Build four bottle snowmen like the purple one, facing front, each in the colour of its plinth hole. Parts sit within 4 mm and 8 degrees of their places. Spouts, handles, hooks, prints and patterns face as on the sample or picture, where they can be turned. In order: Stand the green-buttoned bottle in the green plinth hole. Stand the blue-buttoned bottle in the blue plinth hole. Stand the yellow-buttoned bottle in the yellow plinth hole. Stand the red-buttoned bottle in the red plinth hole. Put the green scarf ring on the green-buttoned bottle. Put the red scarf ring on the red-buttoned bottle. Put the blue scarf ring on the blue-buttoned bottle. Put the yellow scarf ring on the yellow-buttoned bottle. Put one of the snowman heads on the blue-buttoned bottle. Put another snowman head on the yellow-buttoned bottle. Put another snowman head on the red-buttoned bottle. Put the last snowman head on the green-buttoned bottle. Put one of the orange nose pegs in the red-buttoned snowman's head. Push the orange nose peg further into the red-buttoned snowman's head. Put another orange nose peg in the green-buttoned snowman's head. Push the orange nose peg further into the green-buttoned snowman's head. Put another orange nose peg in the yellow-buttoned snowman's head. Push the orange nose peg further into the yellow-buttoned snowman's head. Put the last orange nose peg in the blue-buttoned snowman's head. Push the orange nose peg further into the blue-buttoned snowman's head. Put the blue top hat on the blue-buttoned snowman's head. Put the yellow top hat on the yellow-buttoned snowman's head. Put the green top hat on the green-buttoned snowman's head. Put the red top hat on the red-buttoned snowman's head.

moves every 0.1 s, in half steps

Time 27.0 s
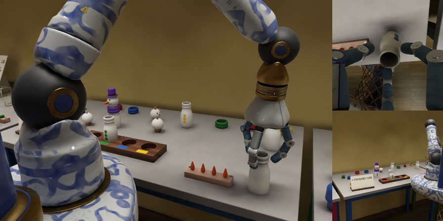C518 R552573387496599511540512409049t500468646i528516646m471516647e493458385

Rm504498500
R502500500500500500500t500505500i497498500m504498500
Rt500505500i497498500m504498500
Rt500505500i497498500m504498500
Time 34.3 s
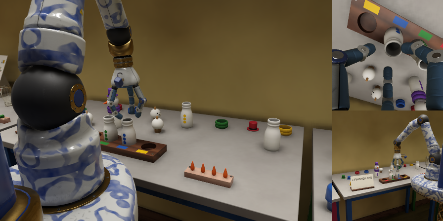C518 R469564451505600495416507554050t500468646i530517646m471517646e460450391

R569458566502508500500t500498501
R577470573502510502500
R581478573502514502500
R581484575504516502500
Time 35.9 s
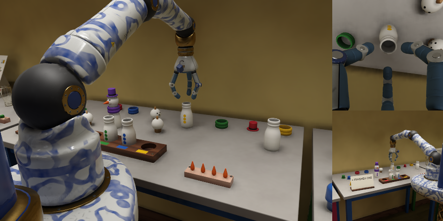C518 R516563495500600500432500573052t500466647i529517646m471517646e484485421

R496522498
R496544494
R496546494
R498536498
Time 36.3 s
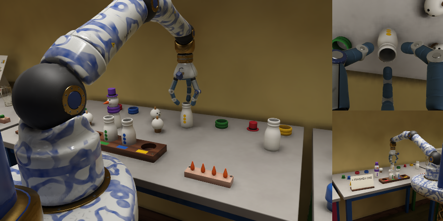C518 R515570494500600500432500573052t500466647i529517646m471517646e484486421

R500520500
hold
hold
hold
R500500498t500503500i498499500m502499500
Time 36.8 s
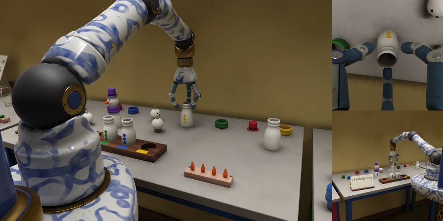C518 R515573494500600500432500573052t500466647i530517646m471517646e485487422

Rt500505500i496498500m504498500
Rt500505500
R500500500498500502500t500505500i496498500m504498500
Rt500505500i496498500m504498500
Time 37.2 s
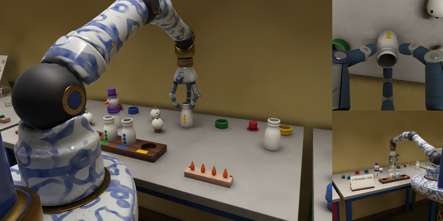C518 R515573494500600500432500573042t500472647i526515646m475515646e485487422

R500500500500500500500t500505500m504498500
Rt500505500i496498500m504498500
R500498498t500505500i496498500m504498500
R500492500t500501500m500499500
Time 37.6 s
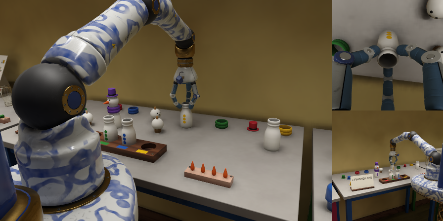C518 R515573493500600500432500573033t500477647i521512646m479513647e485487422

R500486500i496498501
R500480500t500509496i491495496m510493495
R500478500t500517493i483490491m520488490
R500484500t500517493i483490490m521488490
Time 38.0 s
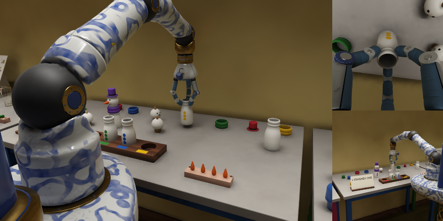C518 R515569493500600500432500573029t500478647i519511646m479512646e485486421

Rt500516493
Rm519488490
hold
R500496498
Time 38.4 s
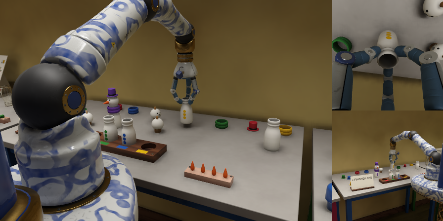C518 R515568493500600500432500573029t500479646i519511646m480513646e485485421

R495474490
R486452477
R471446450500502500500
R455450423500504500500
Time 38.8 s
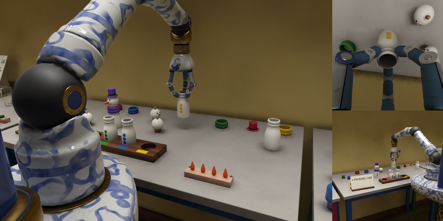C518 R511559486500600500432500574029t500479646i519511646m480513646e482475415

R444462406498506500500t500518492i481489489m521486488
R439474400498506502500t500520490i479488487m523485486
R437484398498506502500t500522489i477486485m526483484
R437490396498506500500
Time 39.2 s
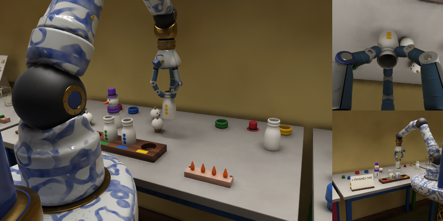C518 R497554464500600501436500577028t500479646i518511645m480513646e473456398

R437498396496506500500i477487486
R439508398496506502500
R446522409
R455534425498502502500
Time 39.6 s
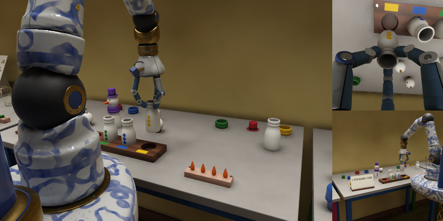C518 R485557443500600500438500579028t500479646i518511645m480513646e464447382

R471542454
R487540479
R497524492t500519491i480488489m523485487
R500506498t500515493i485491492m518487490
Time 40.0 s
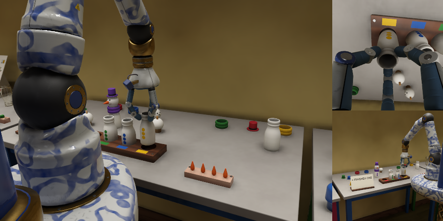C518 R482564439500600499438500579028t500479646i518511646m480513646e464446382

hold
hold
R500504502500502498500
R500508502
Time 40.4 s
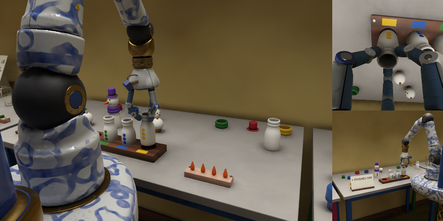C518 R482565439500600499439501579029t500479646i519511646m480512646e464447382

R498510500
R500510500500500498500
R500512500
R500514500
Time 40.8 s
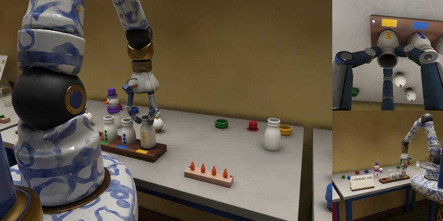C518 R482567439501600499439502579029t500479646i519511646m480512646e464447384

R500516500
R500518500
R500518500
R500514500
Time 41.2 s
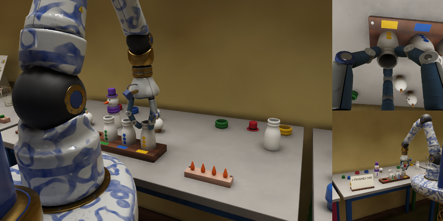C518 R482571439501600499439502579029t500479646i519511646m480512646e465448387

R500508500
R500502500
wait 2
Rt500512495i488493494m514490493
Rt500504498i496498498m505496498
Rt500499500i501500500m499500500
Rt500499500i501500500m499501500
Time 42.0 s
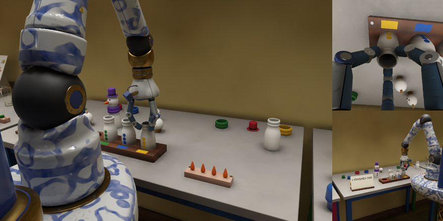C518 R482572439501600499439501579032t500477647i520511646m478513647e465449387

Rt500499500i501501500m499501500
R502496500t500498500i502501500m498501500
R506476502t500493500i505503500m495502500
R518454503500504500500t500490500i508505501m492504500
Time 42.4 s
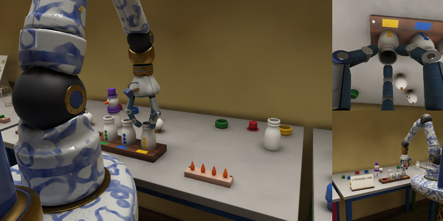C518 R483568439501600499440501580040t500472647i524514646m475515647e465448386

R547446507500520500500m495503500
R575450509500540500500m497501500
R589462512500556500500i502501500
R587472512502564500500
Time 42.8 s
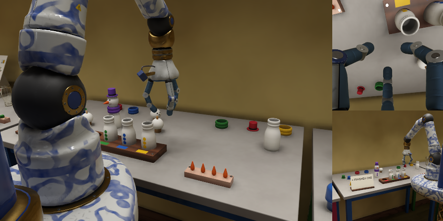C518 R499559441501600499469501595052t500466647i529517647m471517647e467448383

R581480513502568498500
R577486511502572498500
R573488509502574498500
R569490509502574500500
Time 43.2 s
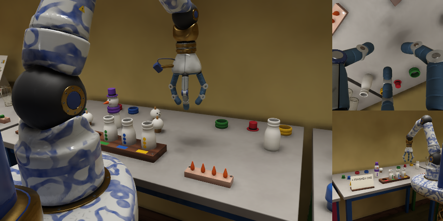C518 R516555444501600500524500597052t500466647i529517647m471517647e472450388

R567492510500572500500
R567492510500572498500
R565494510502574498500
R563494508502574498500
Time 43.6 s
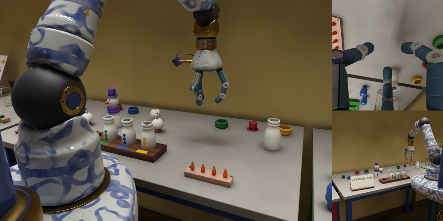C518 R530554446500600499572500569052t500466647i529517647m471517647e477455394

R565494510502574498500
R565494510502574498500
R567496510502574500500
R569498509502574500500
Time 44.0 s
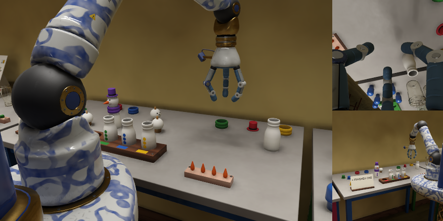C518 R545553448500600500598500519052t500466647i529517647m471517647e483462401

R573498509502572498500
R575500509502572498500
R581504511500572498500
R585508512500568498500
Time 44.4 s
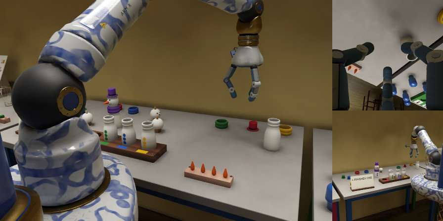C518 R562553450500600499594500465052t500466647i529517647m471517647e493473407

R583516512502556498500
R575526511502544498500
R553532508502528500500
R530534504502514500500
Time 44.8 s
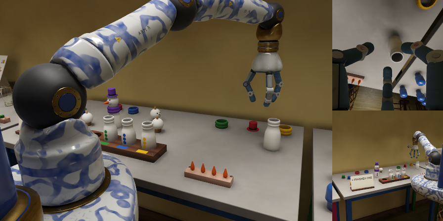C518 R576559452499600500580500440052t500466647i529517647m471517647e506490409

R512520501
hold
hold
hold
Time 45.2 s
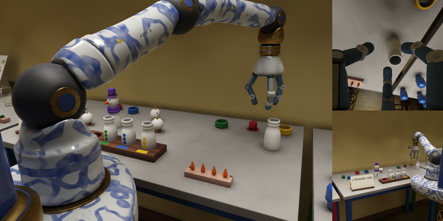C518 R577561452500600500579500439052t500466647i529517647m471517647e508493409

R503502488502514500500
R508504473504530502500
R510504465506544506500
R510508463507556508500
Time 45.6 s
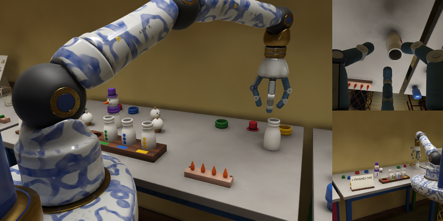C518 R578562446498600504561504421052t500466647i529517647m471517647e508490407

R510516467507560510500
R508522473507556510500
R503534484505542508500
R502540494502524504500
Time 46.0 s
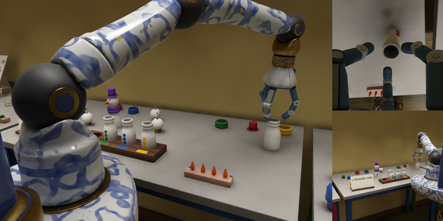C518 R579568442493599509528511405052t500466647i529517647m471517647e510490405

R500538498500510502500
R500530498
R500516500
hold
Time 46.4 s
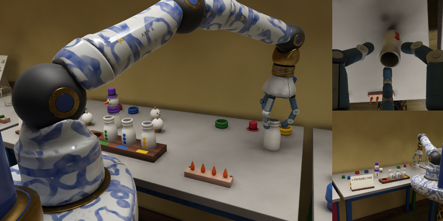C518 R579573442493599509525511404052t500466647i529517647m471517647e510492406

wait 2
R502500500502500500500t500506500i495497500m505498500
R504498500
Rt500506500m504497500
R500500500t500506500i495497500m504497500
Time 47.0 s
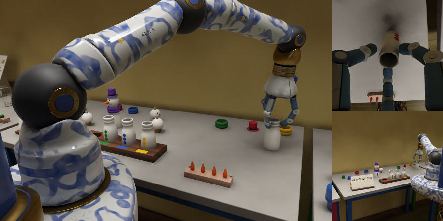C518 R580573442493599510525512404042t500472647i525514647m475515647e511492405

Rt500506500i495497500m504497500
Rt500506500i495497500m505498500
Rt500506500i495497500m505498500
R500498500t500504498i495497498m505497498
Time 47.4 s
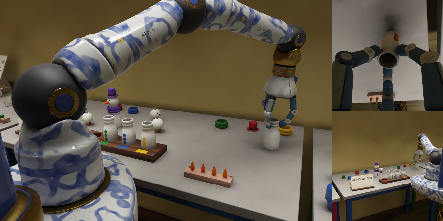C518 R580573442493599510525512404032t500478647i521512647m478513647e511492405

R500492500t500512494i484491492m515491492
R500486500t500519490i475486485m524485485
R500480500t500521489i473485483m526484483
R500478500
